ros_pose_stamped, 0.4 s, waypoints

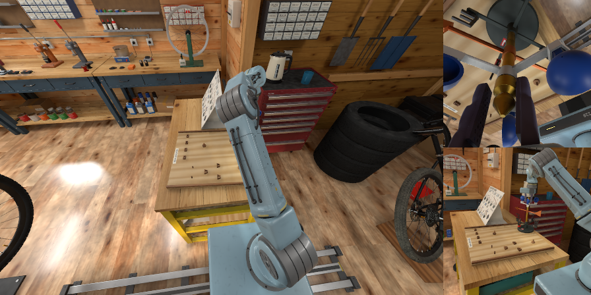R 667 -47 241, 0 0 -100, -45 -89 0, 29. Base. Camera 18 175 710, 67 -8 -74, -11 -99 0
pose: {position: {x: 0.6665, y: -0.0465, z: 0.2407}, orientation: {x: 0.973, y: -0.232, z: -0.001, w: 0.000}}
gripper: {position: 0.0290}
base: {forward: 0.0000, left: 0.0000, turn_left: 0.000}

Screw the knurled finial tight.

pose: {position: {x: 0.6647, y: -0.0508, z: 0.2734}, orientation: {x: 0.973, y: -0.232, z: 0.000, w: 0.000}}
gripper: {position: 0.0441}
base: {forward: 0.0000, left: -0.0001, turn_left: 0.000}
